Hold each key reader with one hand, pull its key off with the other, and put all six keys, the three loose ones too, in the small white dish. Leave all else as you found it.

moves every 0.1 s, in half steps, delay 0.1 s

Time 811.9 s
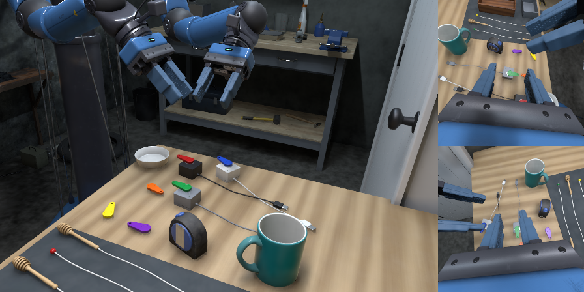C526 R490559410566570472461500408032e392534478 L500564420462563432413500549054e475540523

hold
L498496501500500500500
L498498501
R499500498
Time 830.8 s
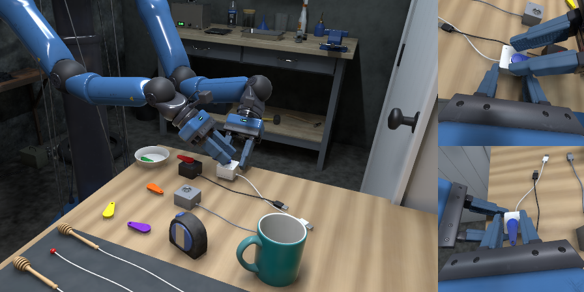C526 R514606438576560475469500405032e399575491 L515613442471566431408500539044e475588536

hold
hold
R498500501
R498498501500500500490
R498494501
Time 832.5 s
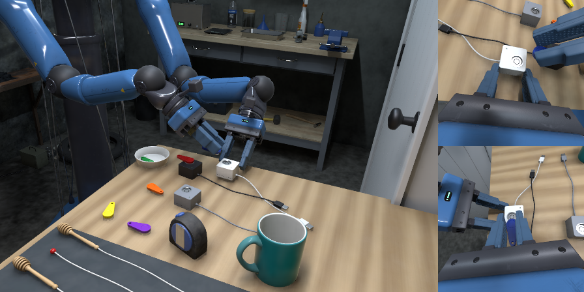C526 R503601441575562476470500405020e392582493 L515613442466566432410500544044e477586535

R413502524502496506500 L503500497500524500500
R412504522 L505500496500526500500
R412508522502496506500 L506498498500528500500
R414510523502496506500 L504498499500528500500
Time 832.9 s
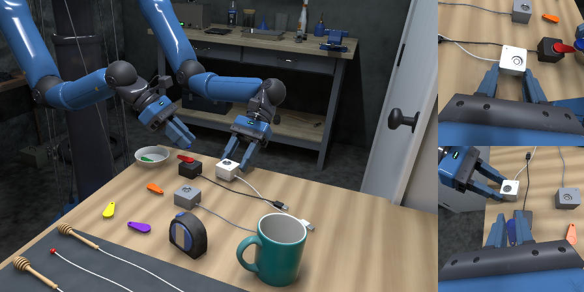C526 R484601446573565479472500404020e378592499 L516614441453566440421500561044e484579529

R427516519501498504500 L504500499500526500500
R445520515501498504500 L504502499500522500500
R470514507 L504506499500516500500
L502510499500510500510
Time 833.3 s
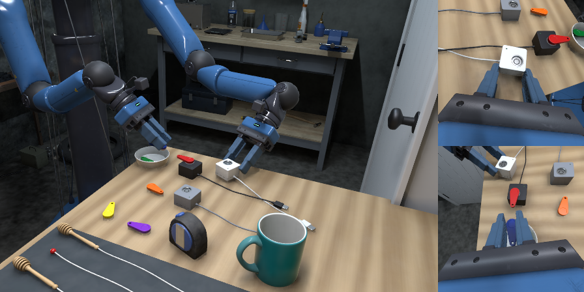C526 R472605449572567480474500403020e369596503 L517614441444565449432500574044e491570524

L500508500
hold
hold
hold
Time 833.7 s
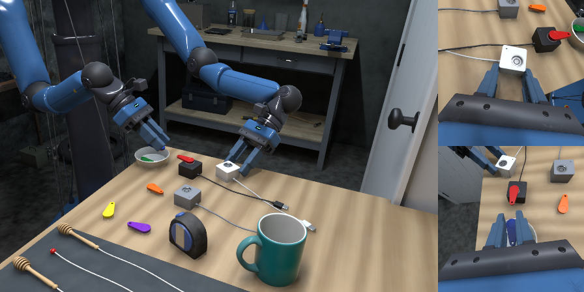C526 R472605449572567481474500403020e369596503 L517615440443565450434500575054e491568523

L500500500
hold
hold
hold
R498516501
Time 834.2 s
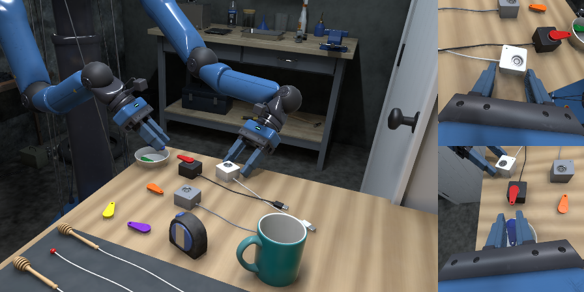C526 R472605449572567481474500403020e369596503 L517615440443565450434500575054e491568523

R500532500
R500530500
R500520500500500500510
R500510500500500500507
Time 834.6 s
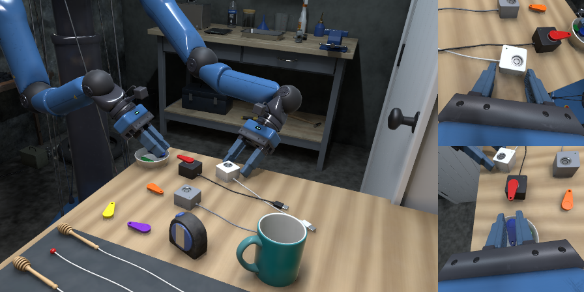C526 R472611449572567481474500403020e368597504 L517615440443565450434500575054e491568523

hold
R498500501
hold
hold
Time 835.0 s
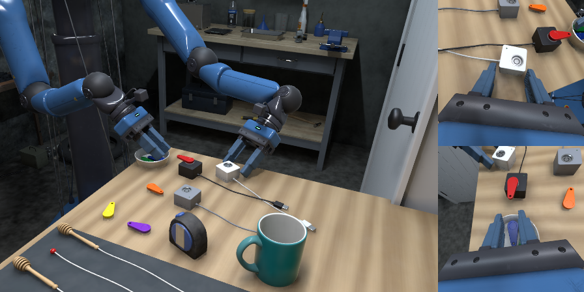C526 R472611449572567481474500403027e368597504 L517615440443565450434500575054e491568523

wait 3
R500494500 L500494500
R500480500e500482500 L500480500e500482500
R500464500e500464500 L498466501e500464500
R498456501e498456501 L498458501e500456500
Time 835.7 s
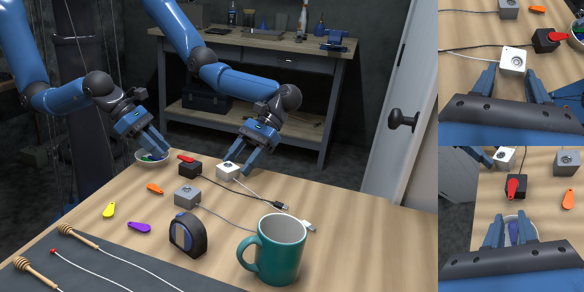C526 R472608448572567481474500403027e368593504 L517612440443565450434500575054e491565523

R498462501e498458501 L498460501e500458500
R500474500e498470501 L500472500e500470500
R500490500
L500500500
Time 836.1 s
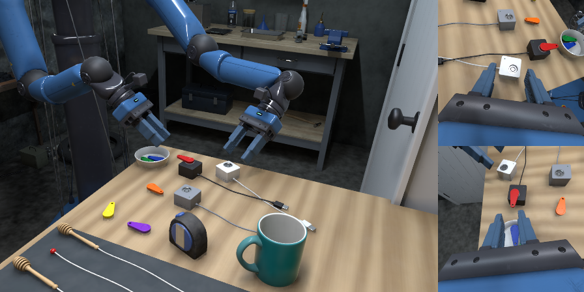C526 R472601449572567481474500403027e368587504 L517605441443565450434500575054e491558523

hold
hold
hold
R513496494501502502505 L481496511500492497500
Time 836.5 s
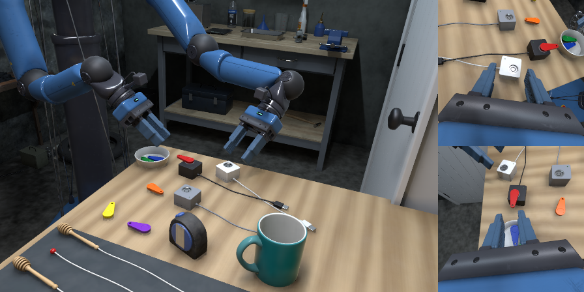C526 R472601449572567481474500403027e368587504 L517606440443565450434500575054e491558523

R530494485501506504500 L460496521500482497500
R541494481501508504500 L444498529500476500500
R550494479502510506500 L435496534500472500500
R550498476502510506500 L433500536502472499500
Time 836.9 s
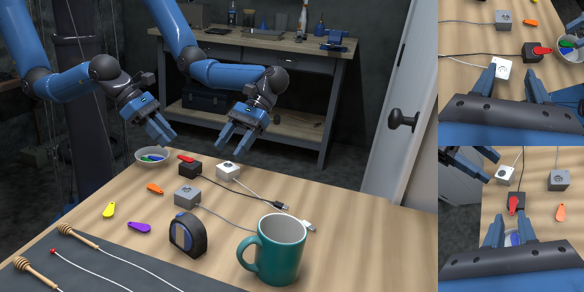C526 R479601445569569478470500405031e376583499 L508605445452566443424500565054e476576535

R543502479501508504500 L439506530501476502500
R530504485501506504500 L457508521501482502500
L479506510
R502500499
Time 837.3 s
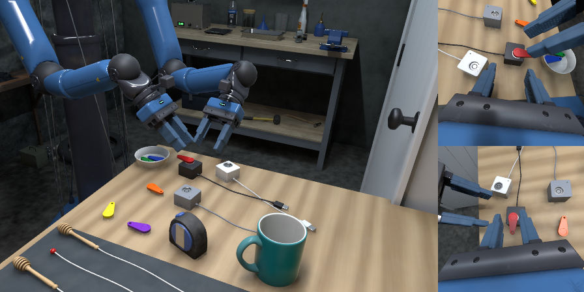C526 R487601441565572475464500407032e383579496 L497606451462567436414500551054e465584544

hold
hold
R502502499 L491516486
R503506497 L481532471
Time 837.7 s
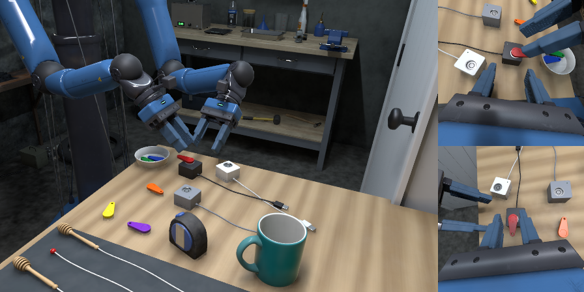C526 R487601441565572475464500407032e383579496 L497607450462567436414500551054e465584543

R505508496 L479536468
R505510496 L484530475
R504510499 L490518482
R504508499 L492510488499500498480
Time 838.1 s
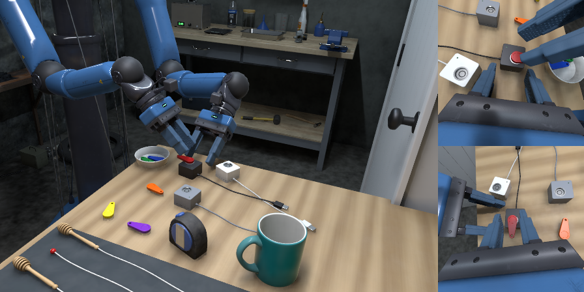C526 R488603440565572475464500407032e384578496 L493614444461567437414500552054e464584541

R504508499 L496506495
R504508499
L500500500
hold
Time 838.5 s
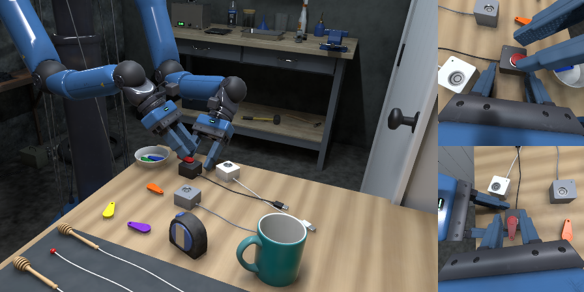C526 R489605440565572475464500407032e384578496 L493615443462567436414500552054e463584541

hold
hold
hold
hold
R504508499497502490500
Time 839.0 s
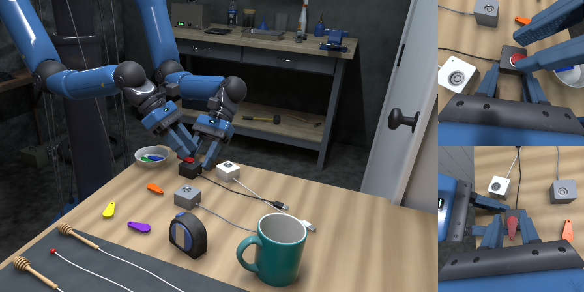C526 R489605440565572475464500407032e384578496 L493615443462567436414500552044e463584541

R507516496493502482500
R506514498494500484500
R504508499497500490500
R502504499498500494500
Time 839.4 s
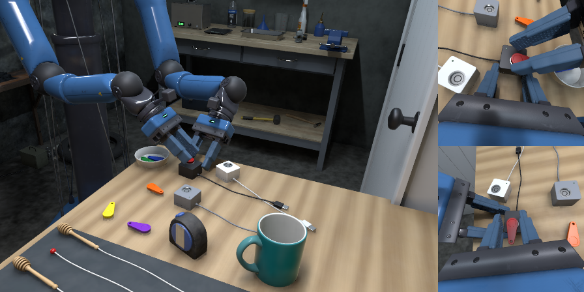C526 R491608440572564472464500407032e381580498 L493615443462567436414500552044e463584541

hold
hold
R500498500500500500479
hold
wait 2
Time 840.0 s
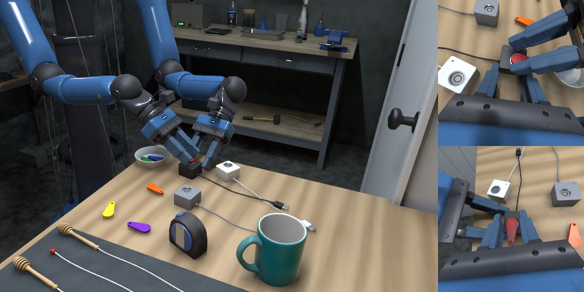C526 R491608439573563472464500407030e381580498 L493615443462567436414500552044e463584541

hold
hold
R500498500500500500490
R498494501500500500490
R498486501
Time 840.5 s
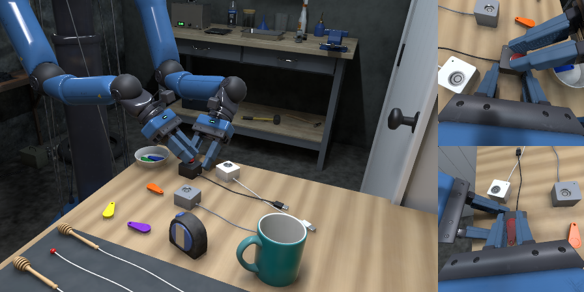C526 R491608440572563472464500407020e381580498 L493615443462567436414500552044e463584541

R497474503 L500500500
R494470502
R496480501
hold
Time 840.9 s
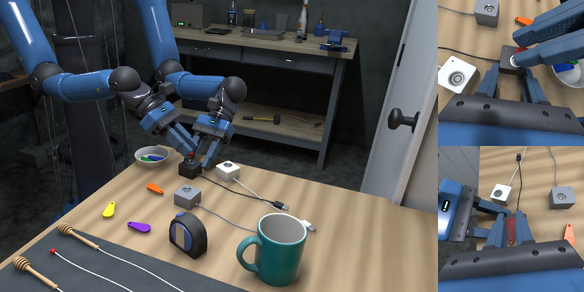C526 R490603440572563472464500407020e381580498 L493615443462567436414500552044e463584541

hold
hold
R470498520498492501500 L500498500500500500510
R440496540500482503500
R425498553503474503500
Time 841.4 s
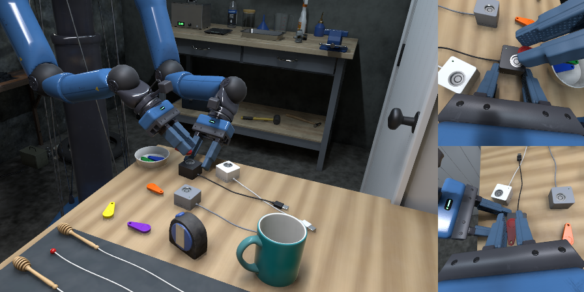C526 R486603443573564475468500405020e375583500 L493615443462567436414500552044e463584541

R427500559502466506500
R443508553501466504500
R463514539501472504500
R481512521501484504500
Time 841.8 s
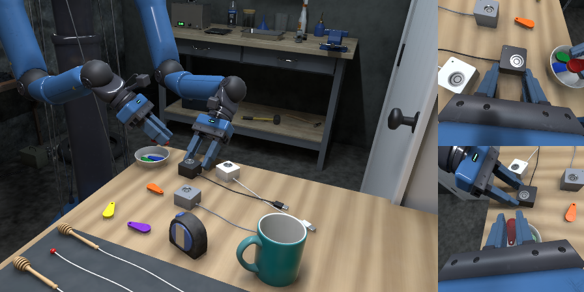C526 R472604454575566492490500401020e366587504 L492615443462567436414500552044e463584541

R496504508501494502500
hold
hold
hold
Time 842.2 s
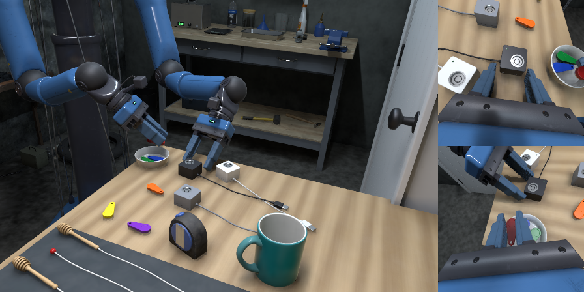C526 R470604456574567496495500400020e365587504 L493615443462567436414500552054e463584541

hold
R499512498
R499524498
R499524498
R499514498500500500510
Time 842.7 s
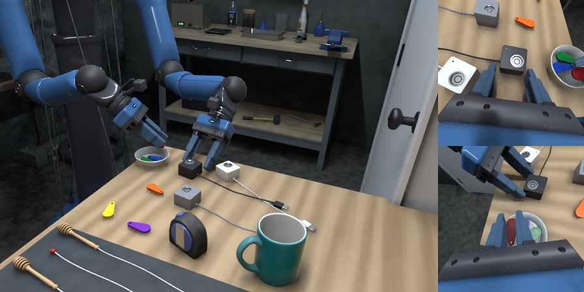C526 R470608455574567496495500400020e365588505 L493615443462567436414500552054e463584541

R498506501500500500507
hold
hold
hold
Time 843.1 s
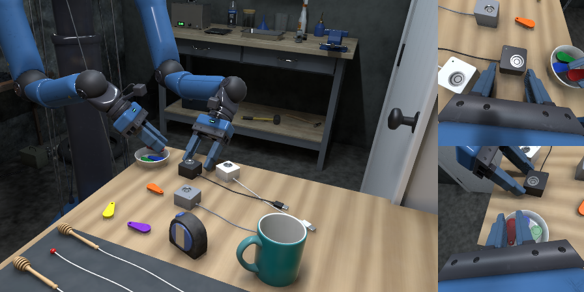C526 R470609455574567496495500400027e364588505 L493615443462567436414500552054e463584541

hold
hold
hold
R500488500 L507484515
R499476498 L511468522
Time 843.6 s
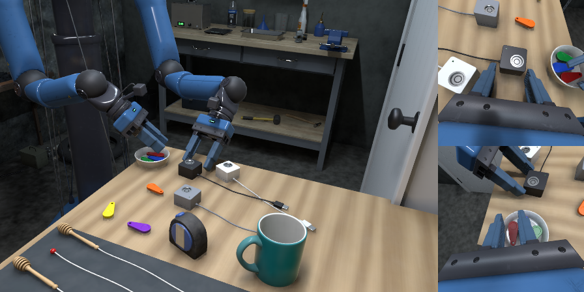C526 R470608455574567496495500400027e365588505 L493614444462567436414501552054e463584542

R489466496 L497458503498494501500
R475460492498500501509 L474454472498490501482
R457464484 L454464445498486501500
R447470477 L441478427498482501500
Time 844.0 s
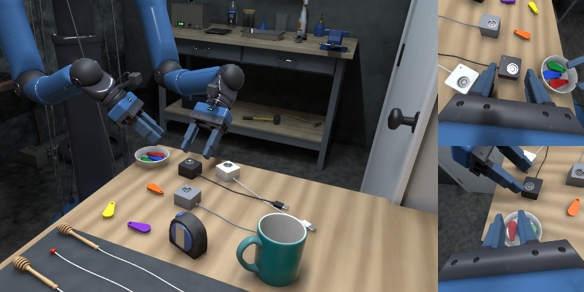C526 R465601454574567496495499400033e364588504 L489605439466566433411500545052e461584540

R440476475501500502500 L434488419497480503500
R438482474 L434490419496480501500
R437488475 L437494422496480501500
R437492475500500503500 L437494422496480501500
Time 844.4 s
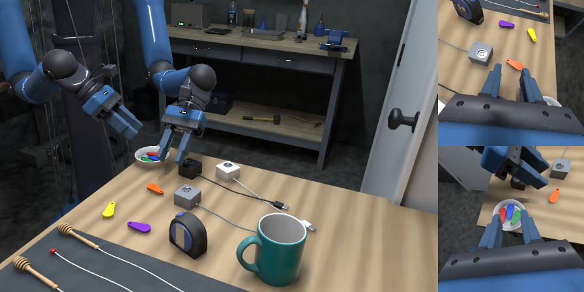C526 R451596448574568496495500400036e359589504 L475603421476564427405500532036e455583535

R437494475 L437498422497480500500
R437496475 L436500421497480500500
R438500474500500503500 L436502421496480501500
R442502475 L438504424496480501500
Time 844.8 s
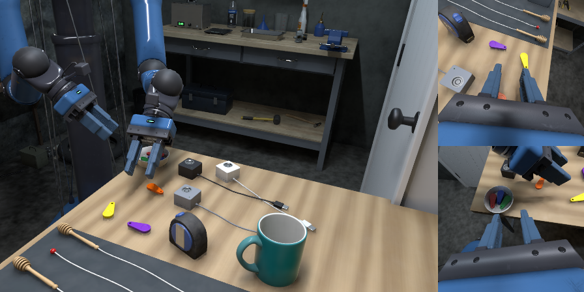C526 R438595442572569496495500400036e354590504 L461603404486563423402500517036e450580526

R449508480 L445510431497482500500
R461512485 L455514447497486500500
R481508493 L475510471
R496502498 L494502492500498500500
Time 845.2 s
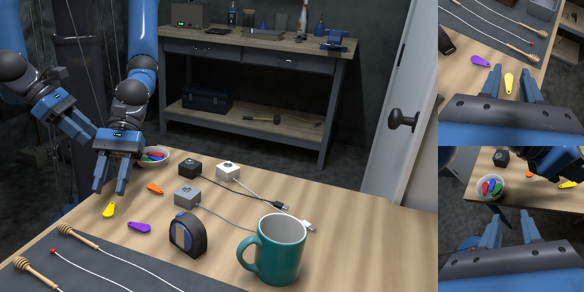C526 R429597438572569496495500400036e352590505 L451605392494561421400500508036e445575518

hold
hold
hold
hold
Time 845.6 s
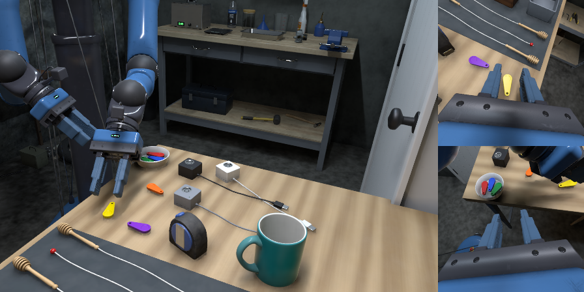C526 R429597439572569496495500400036e352590505 L451605393494561421400500507036e445575518

L502520493500498500500
L504538489500496500500
L502538490
L500530494
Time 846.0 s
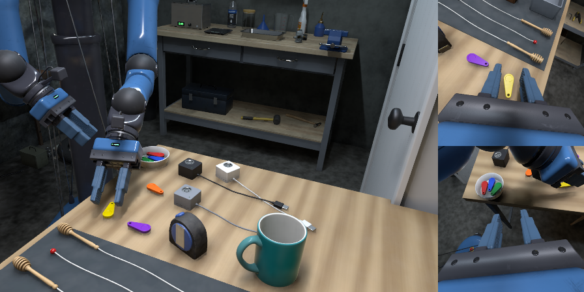C526 R429597438572569496494500400036e352590505 L452612391495561421400500506036e445574516

L500522497
L499514498500500500474
L500508500
hold
